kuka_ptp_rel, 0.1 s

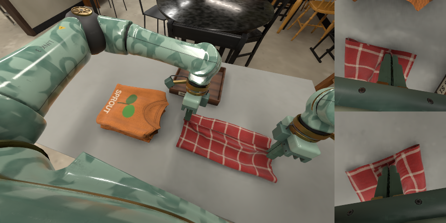R joints 102 54 -104 118 125 -99 3, 402 -237 35, -22 0 -98, -98 -1 22, 2. L joints 100 21 -100 100 128 -98 19, 429 50 40, -22 -1 -97, 97 1 -22, 1. Torso joints 238. Base. Camera 174 27 458, 49 21 -84, 39 -92 0

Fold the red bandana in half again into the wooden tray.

R: PTP_REL {A1 -0.18, A2 -0.03, A3 0.02, A4 -0.19, A5 -0.51, A6 0.23, A7 0.03}
R: GRIP(0.0)
L: PTP_REL {A1 -0.51, A2 0.04, A3 0.30, A4 -0.30, A5 -0.70, A6 -0.08, A7 -0.17}
L: GRIP(0.0)
